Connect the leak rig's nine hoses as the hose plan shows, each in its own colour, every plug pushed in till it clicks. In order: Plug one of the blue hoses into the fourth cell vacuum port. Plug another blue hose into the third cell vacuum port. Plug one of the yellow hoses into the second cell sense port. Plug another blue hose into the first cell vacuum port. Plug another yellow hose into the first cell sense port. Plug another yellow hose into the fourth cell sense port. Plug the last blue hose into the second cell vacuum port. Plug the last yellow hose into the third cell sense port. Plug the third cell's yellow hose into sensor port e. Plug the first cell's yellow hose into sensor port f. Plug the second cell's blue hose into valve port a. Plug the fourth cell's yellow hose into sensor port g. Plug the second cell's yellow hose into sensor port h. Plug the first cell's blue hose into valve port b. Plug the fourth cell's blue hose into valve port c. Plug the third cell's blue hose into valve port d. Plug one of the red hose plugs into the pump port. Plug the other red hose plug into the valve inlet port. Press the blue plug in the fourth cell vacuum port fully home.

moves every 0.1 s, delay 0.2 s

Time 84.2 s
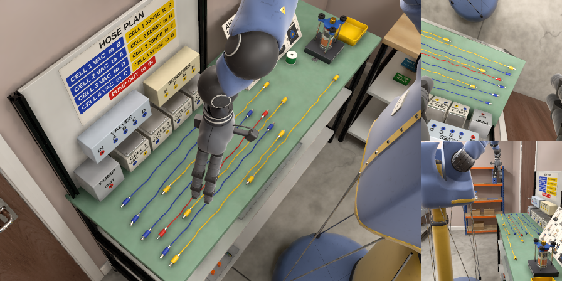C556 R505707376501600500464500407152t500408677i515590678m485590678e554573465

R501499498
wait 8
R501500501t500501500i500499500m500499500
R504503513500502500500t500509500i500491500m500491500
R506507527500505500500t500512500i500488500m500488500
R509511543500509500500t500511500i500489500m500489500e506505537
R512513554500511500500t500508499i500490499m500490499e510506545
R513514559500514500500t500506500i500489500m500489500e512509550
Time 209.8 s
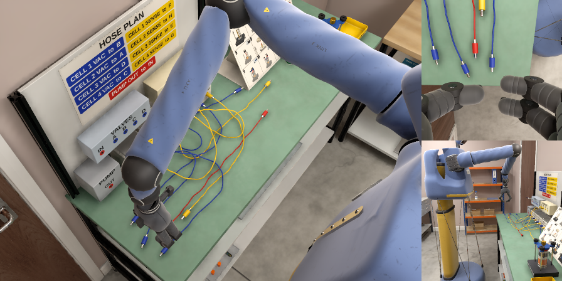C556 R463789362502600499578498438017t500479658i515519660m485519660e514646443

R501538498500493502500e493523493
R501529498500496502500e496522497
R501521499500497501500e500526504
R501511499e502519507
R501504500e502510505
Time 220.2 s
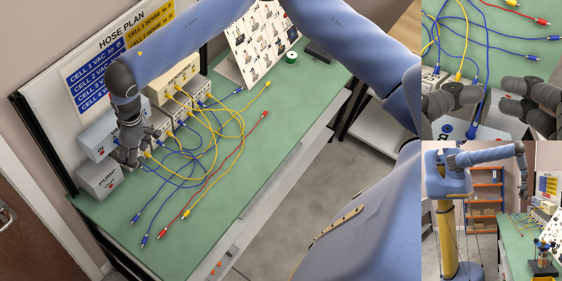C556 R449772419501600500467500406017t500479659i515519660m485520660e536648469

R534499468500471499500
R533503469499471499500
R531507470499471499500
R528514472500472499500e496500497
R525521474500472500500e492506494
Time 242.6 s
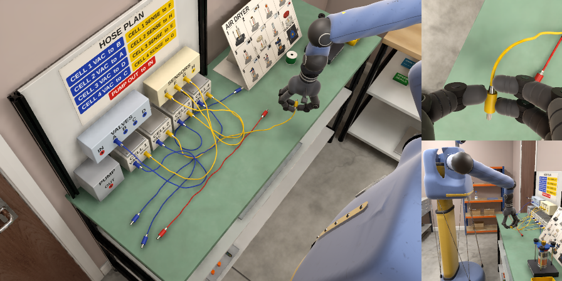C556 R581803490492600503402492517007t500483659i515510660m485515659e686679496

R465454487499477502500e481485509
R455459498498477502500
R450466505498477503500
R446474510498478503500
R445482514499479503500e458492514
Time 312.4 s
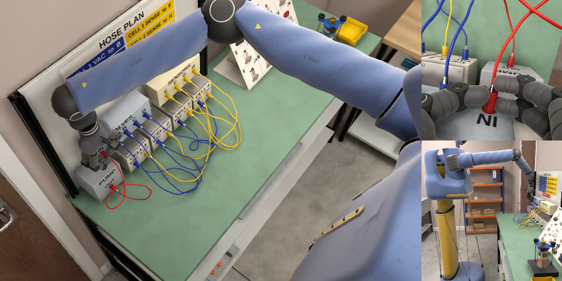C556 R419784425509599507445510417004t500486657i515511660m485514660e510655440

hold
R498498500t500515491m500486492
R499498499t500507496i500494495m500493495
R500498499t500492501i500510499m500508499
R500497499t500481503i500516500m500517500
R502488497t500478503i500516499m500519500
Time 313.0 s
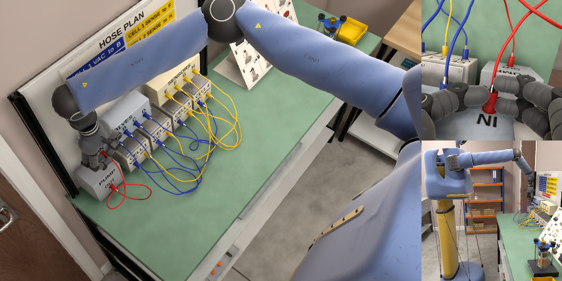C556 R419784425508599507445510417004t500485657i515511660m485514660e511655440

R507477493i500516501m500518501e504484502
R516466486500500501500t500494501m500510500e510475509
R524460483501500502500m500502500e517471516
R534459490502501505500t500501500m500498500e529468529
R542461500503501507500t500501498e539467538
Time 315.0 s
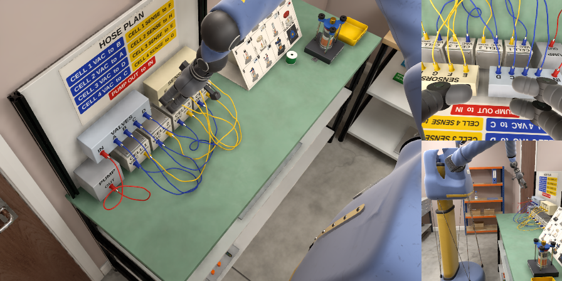C556 R479735449464589528438500422046t500465658i515533660m485534660e585615488

hold
R501498499
hold
R506500505t500507500i500491500m500492500
R514504515t500511500i500488500m500488500
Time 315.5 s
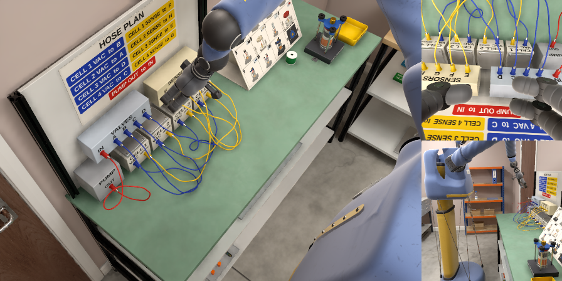C556 R479735450465589528438500422046t500465658i515534660m485534660e586615488

R523507527500499499500t500511500i500488500m500488500e535512516
R531510537500499498500t500501499i500499499m500499499e545513518
R535511541499500497500t500505497i500496497m500496497e549516518
R536511541499500496500t500500501i500497500m500496500e550518517
R534511540500500496500t500502501m500496501e547518514
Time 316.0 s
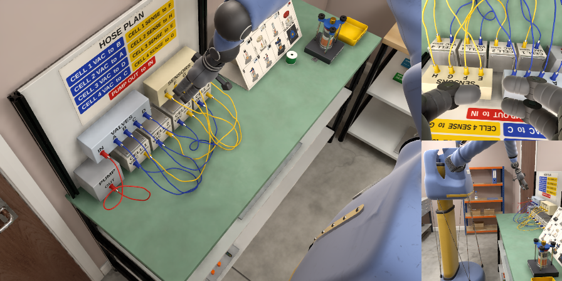C556 R489738461466590528439501421025t500475658i515522660m485523660e599618494

R534511541500500496500t500502502e547517511
R534511542500500496500t500505498i500497499m500497499e547516509
R534510542500499496500t500511495i500492496m500492496e544516507
R535511542500499495500t500501499i500498499m500498499e540515505
R535511542500500495500t500498502i500502501m500502501e540515504
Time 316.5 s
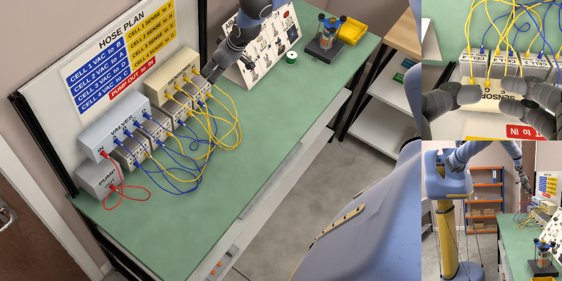C556 R506745482471592526439503421020t500477659i515520660m485520660e625626501

R535511541500500496500
R534511541500500496500m500503502e537528504
R531519538500500495500e529531505
R525531533500500496500e517527504
R514542523500500496500e502523505
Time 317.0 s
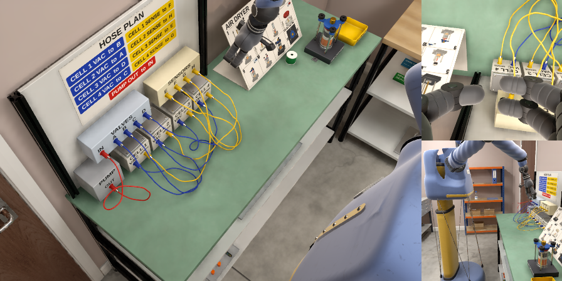C556 R525751506478594525441507420016t500480658i515518659m485519659e646636503

R503549512501500497500e487522506
R496554505501500498500
R495556502501500498500
R495555501e481527506
R495555502e481527505
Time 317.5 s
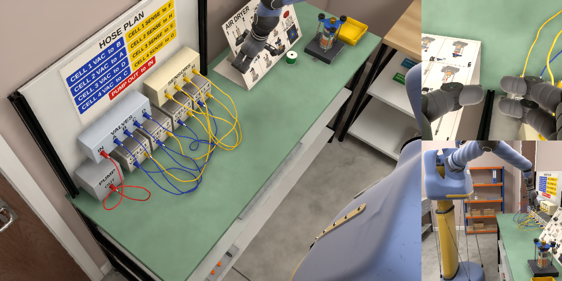C556 R533773520484596524442510419017t500479658i515519660m485519660e645649505

R490553499e478528504
R481550494
R469538487e467534502
R457521479e462532501
R452508475
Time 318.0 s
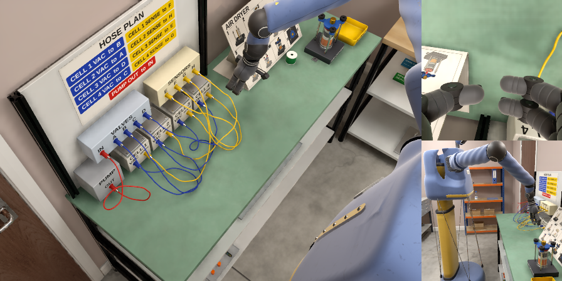C556 R528806521486596524442512420017t500479658i515519660m485519660e631663508

R453501475
R460500477
R467499481e466504495
R474499485
R481499489
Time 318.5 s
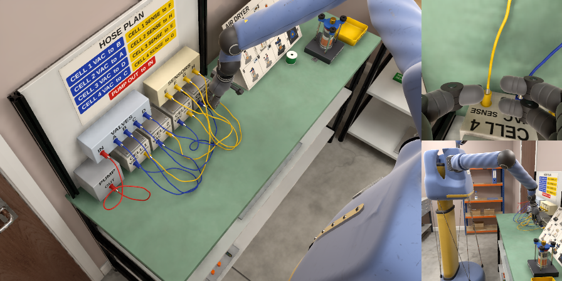C556 R505813510486596524442512420017t500479658i515519660m485519660e609673507

R488500493
R495498496
hold
hold
hold
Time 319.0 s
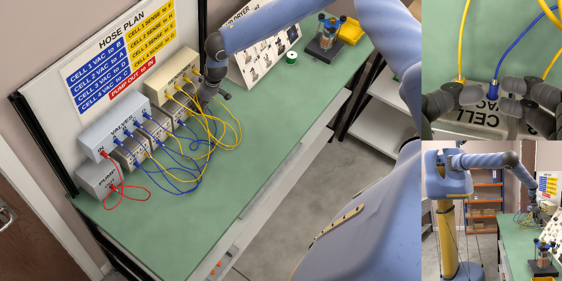C556 R496813506486596524442511420017t500479658i515519660m485519660e600673505

hold
R496508501
R494517503
R494519503
R495515502
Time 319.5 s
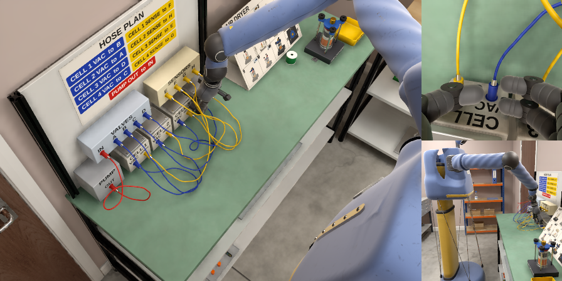C556 R495816506486596524442511419017t500479658i515519660m485519660e599674505

R498508500
hold
hold
hold
Rt500505501i500496501m500496500
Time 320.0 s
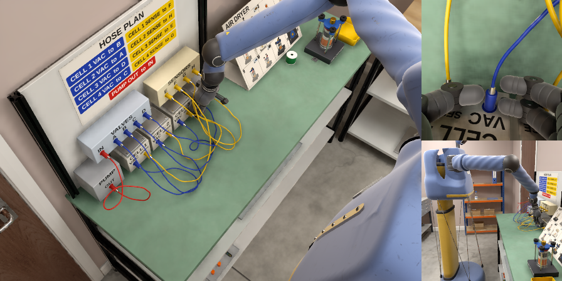C556 R494821508485596524442511420017t500479658i515519660m485519660e597679504

Rm500495500
Rt500505500i500495500m500495500
Rt500499500i500494500m500495500
Ri500494500m500500499
Rm500500499
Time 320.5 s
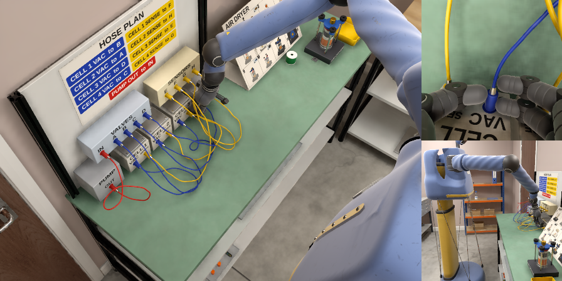C556 R494821508485596524442511419009t500483659i515515660m485516661e597679504

Rt500500499i500494499
Ri500494499
Rt500503498i500498498m500499499
Rt500508496i500496497m500495498
Rt500512494i500493495m500492496
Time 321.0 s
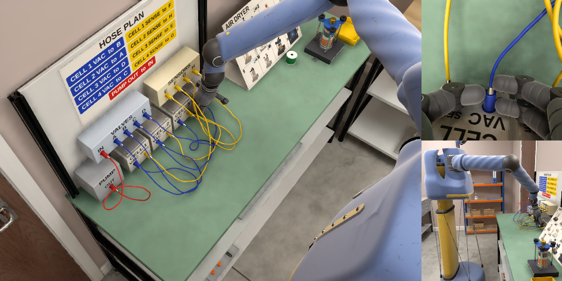C556 R494821508485596524442511419009t500481659i515509661m485515660e597679504

Rt500513493i500490494m500491496
Ri500490495
R499498499t500508496i500493497m500494498
R498498500500499499500
R497498501t500509495i500492496
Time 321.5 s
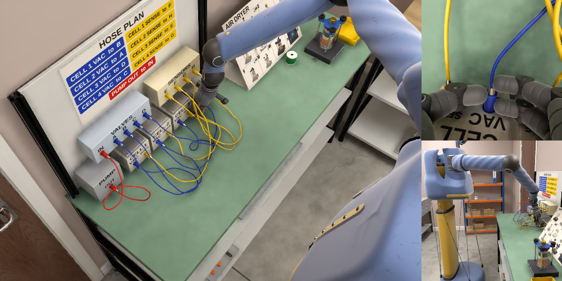C556 R494821508485596524442511419005t500484658i515509660m485514659e597679504

R496498502t500510494i500491495m500492496
Rt500512494i500490495e495498499
Ri500489495m500491496
Rt500512494
hold
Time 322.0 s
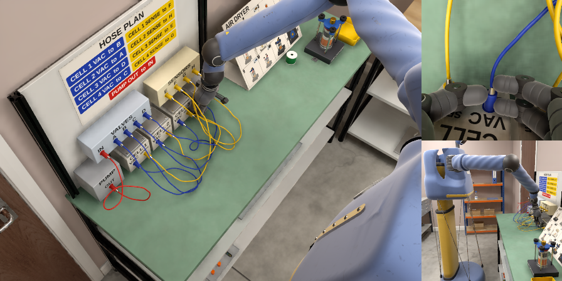C556 R494821508486596524443511419005t500484658i515510660m485514659e596679504

hold
R498499501t500508495i500494496m500495497
R499499500t500501498i500503498m500501499
Rt500496501i500509500m500505501
R499497500t500495501i500509501m500506501
R501489497i500508501m500506501
R504481495i500503500
R507478493500501500500
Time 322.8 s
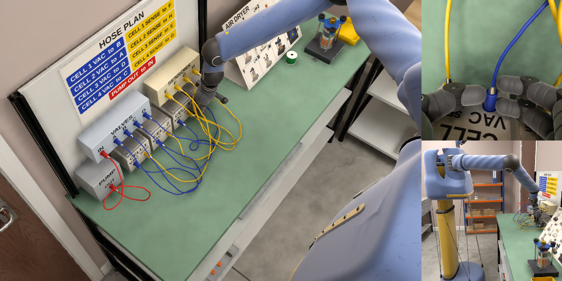C556 R493821508486596524443511419013t500481658i515516660m485517659e596678504

R508481493m500499500
R504488495t500501500
hold
hold
hold
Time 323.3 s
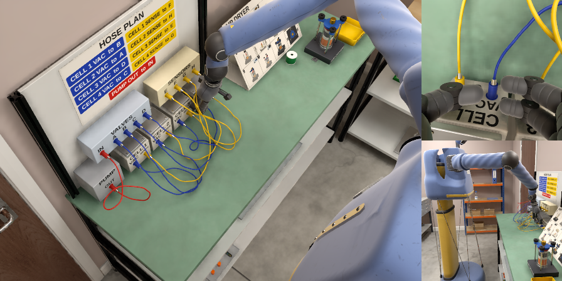C556 R496813506485596524442511419018t500479659i515520660m485520660e600674505

hold
R512498504t500497500i500502500m500503500
R525497510t500488500i500511500m500511500e524498505
R538497517t500486500i500514500m500514500e537497507
R545497520e545498506
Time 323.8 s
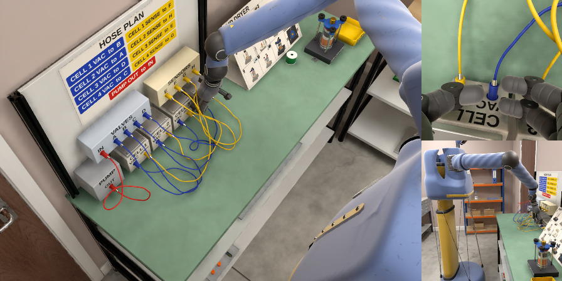C556 R498813507486596524442512419018t500479659i515520660m485520660e602674505

R550497522i500506500e550498505
R549492521e551496503
R542479516e547490501
R535465511e543483499
R522453503e532479498
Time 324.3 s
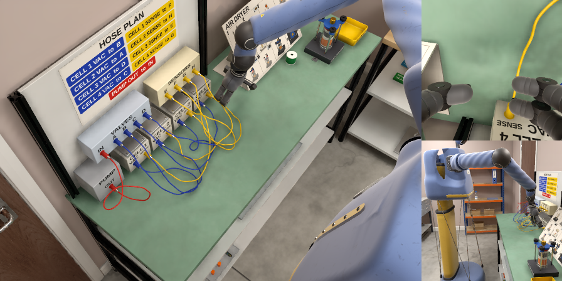C556 R522811518485596524442511419045t500465659i515533660m485533660e626671508

R512447497e523476497
R506444494e518474496
R505444493e515476496
R504443492e515477496
R503442491500501500500e514476495
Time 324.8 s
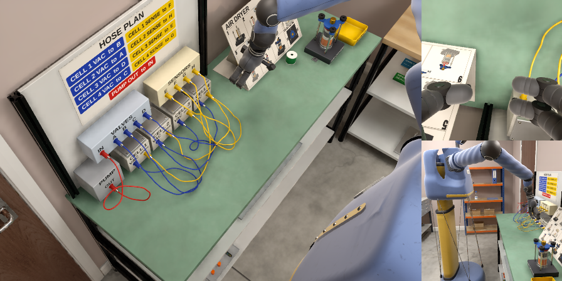C556 R533787520485596524442511419046t500465659i515533660m485534660e644658507

R497448483500501502500e510479495
R490450474500501503500
R482459466500501504500
R476467460500501505500
R473471457500501505500e484487500
